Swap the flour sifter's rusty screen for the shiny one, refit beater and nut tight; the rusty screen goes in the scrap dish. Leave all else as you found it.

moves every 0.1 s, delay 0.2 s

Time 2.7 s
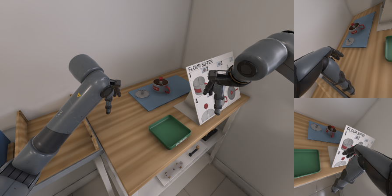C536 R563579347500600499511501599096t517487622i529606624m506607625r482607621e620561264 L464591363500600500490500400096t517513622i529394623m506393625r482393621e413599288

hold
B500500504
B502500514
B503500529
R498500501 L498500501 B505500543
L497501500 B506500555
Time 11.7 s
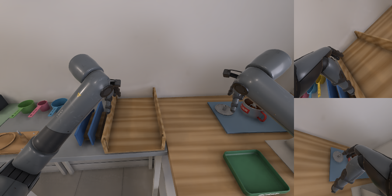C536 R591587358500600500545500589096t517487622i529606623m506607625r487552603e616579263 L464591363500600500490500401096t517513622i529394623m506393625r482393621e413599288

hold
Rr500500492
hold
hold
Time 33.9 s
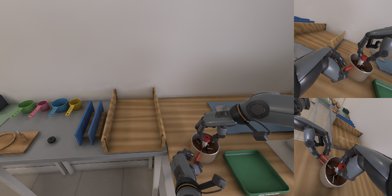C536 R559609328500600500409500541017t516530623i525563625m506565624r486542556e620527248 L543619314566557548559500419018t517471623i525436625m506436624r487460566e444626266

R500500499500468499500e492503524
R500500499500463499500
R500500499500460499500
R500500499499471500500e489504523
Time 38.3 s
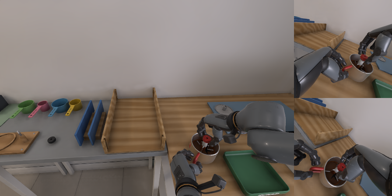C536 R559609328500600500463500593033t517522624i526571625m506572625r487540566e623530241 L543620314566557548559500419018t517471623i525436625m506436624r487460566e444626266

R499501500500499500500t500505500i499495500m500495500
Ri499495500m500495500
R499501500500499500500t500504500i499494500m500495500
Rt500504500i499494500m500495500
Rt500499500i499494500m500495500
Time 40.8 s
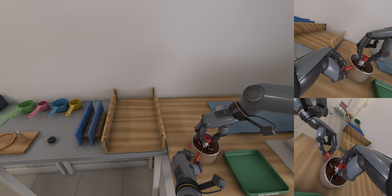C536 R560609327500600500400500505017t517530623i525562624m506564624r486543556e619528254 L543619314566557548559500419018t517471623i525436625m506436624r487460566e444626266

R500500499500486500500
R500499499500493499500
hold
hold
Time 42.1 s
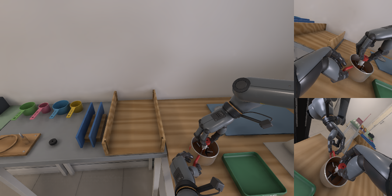C536 R560615327500600500401500486017t516530623i525562624m506564624r486543556e616530262 L543625314566557548559500419018t517471623i525436625m506436624r487460566e442625265

Re499487506 Le496481497
Re499487507 Le496480497
Re498487507 Le497479498
Re498487507 Le497480498
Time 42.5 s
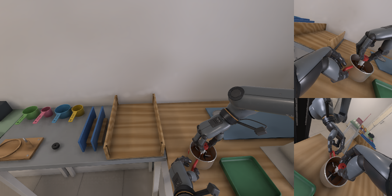C536 R560624327500600500401500486017t516530623i525562624m506564624r486543556e616534265 L543634314566557548559500419018t517471623i525436625m506436624r487460566e440626263

Re498488507 Le498481498
Re498489507 Le498481498
Re498489507 Le499481498
Re498490506 Le499482498
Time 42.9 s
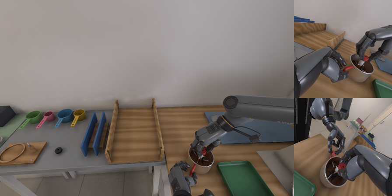C536 R560632327500600500401500486017t516530623i525562624m506564624r486543556e615536268 L543642314566557548559500419018t517471623i525436625m506436624r487460566e439625262

R500500500e498491505 Le500485498
Re498493504 L499499500e500488499
Re499495503 Le500491499
hold
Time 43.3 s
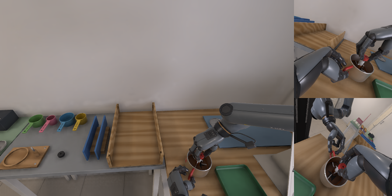C536 R560639327500600500401500486017t516530623i525562624m506564624r486543556e614540270 L543650314566557548559500419018t517471623i525436625m506436624r487460566e439626262

Re499498501 Le501496500
hold
hold
hold
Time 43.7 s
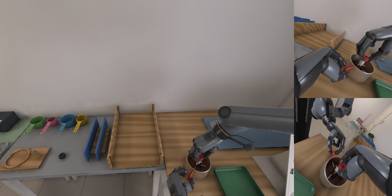C536 R560642327500600500401500486017t516530623i525562624m506564624r486543556e614542271 L543652314566557548559500419018t517471623i525436625m506436624r487460566e439627262

hold
R499500500e505508495
Re509518492
Re511523489
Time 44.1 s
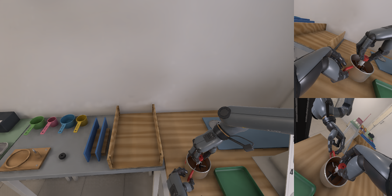C536 R560642327500600500401500486017t516530623i525562624m506564624r486543556e615543270 L543652314567557548559500419018t517471623i525436625m506436624r487460566e439627261

Re510522488
Re508522490
Re508524489
Re506525489
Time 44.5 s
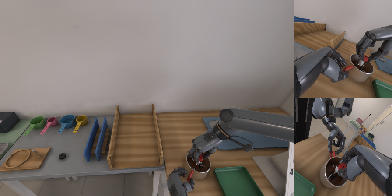C536 R560642327501600500401501485017t516530623i525562624m506564624r486543556e619553265 L543652314567557548559500419018t517471623i525436625m506436624r487460566e439627261

Re505526489
R499500500500500501500e503527490
Re502527490
R500500500e500529490
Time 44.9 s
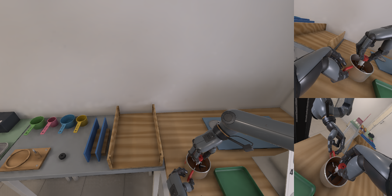C536 R560642327500600500401500485017t516530623i525562624m506564624r486543556e621564261 L543652314567557548559500419018t517471623i525436625m506436624r487460566e439627261

Re498532490
Re496532491
Re494533490
Re491534491
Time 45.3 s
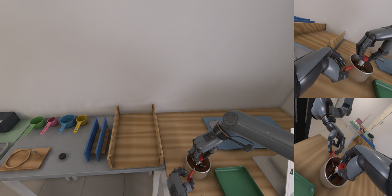C536 R560642327500600500401500485017t516530623i525562624m506564624r486543556e620577257 L543652314567557548559500419018t517471623i525436625m506436624r487460566e439627262

Re492524494
hold
hold
R500500500
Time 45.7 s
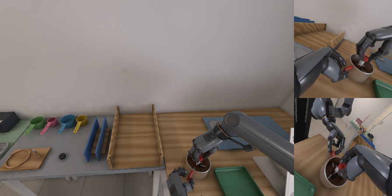C536 R560642327500600500401500485017t516530623i525562624m506564624r486543556e617587254 L543652314567557548559500419018t517471623i525436625m506436624r487460566e439627262

hold
Rt504529489i499486495m500485494
R500500500500501500500t501510497i500495498m500495498
R500500500499503500500t500499500i500501500m500501500 L500500500501501499500
R500500500499505500500t500499500i500501500m500501500 L500500500502502497500
R500500500500508500500t500499500i500501500m500501500 L499501500502502497500
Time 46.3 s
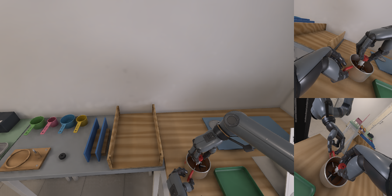C536 R560642327500600500401500488021t516528623i525563624m506566624r486543556e617587254 L543652314568556548558500418018t517471623i525436625m506436624r487460566e438627262

R500500500500520500500t500499500i500502500m500502500 L499501500502502497500
R500500500500531500500t500495500i501506500m500505500r500499502 L500500500502502497500e495502495
R500500500500533500500t501493500i501508500m500507500r500499505 L500500499501502498500
R499500500501532500500t501495500i501507500m500505500r500498506 L500500499501501498500e497503491
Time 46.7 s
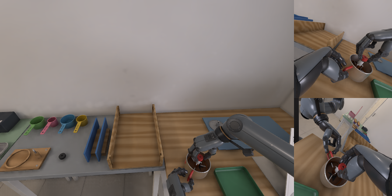C536 R560642327500600499401500516025t516526623i525566624m506568624r486542557e620586247 L543652314571552548555500417018t517471623i525436625m506436624r487460566e436627261

R499500500501530500500t501499500i500503500m500501500r500498506 Le499502493
R499500499500527500500r500499505
R499500500500526500500i500499500r500500504
R499500500500525501500m500499500
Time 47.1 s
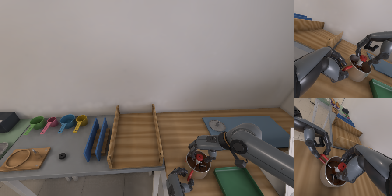C536 R560642327501600499421501561034t517522623i526572624m506572624r487540565e623585239 L543652313573550547555500416018t517471623i525436625m506436624r487460566e436627259

R499500500500526501500
R499500500500527500500
R499501500500529499500 L499500500
R499501500500531500500
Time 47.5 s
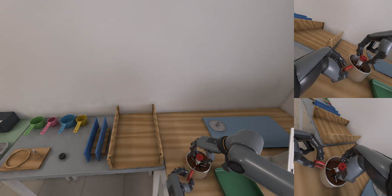C536 R559641328500600499451501587033t517522623i526572624m506571624r487540566e622590233 L543652313573550547555500416018t517471623i525436625m506436624r487460566e435627259

R499501500500534500500
R498500501500537499500
R498500501500541499500
R499501501500544499500
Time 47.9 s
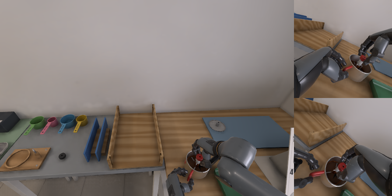C536 R559641328500600500494500600033t517522623i526572624m506571624r487540566e614602232 L543652314572550547555500416018t517471623i525436625m506436624r487460566e435627259

R499501501499548499500
R498500501499547499500
R498501500500533499500
R498501499499517499500
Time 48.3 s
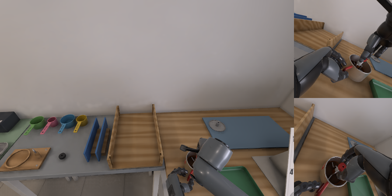C536 R559641328500600500564500577033t517522623i526572624m506571624r487540566e599616240 L543652313572550547555500416018t517471623i525436625m506436624r487460566e435627259

hold
hold
R500500500500500500500
hold
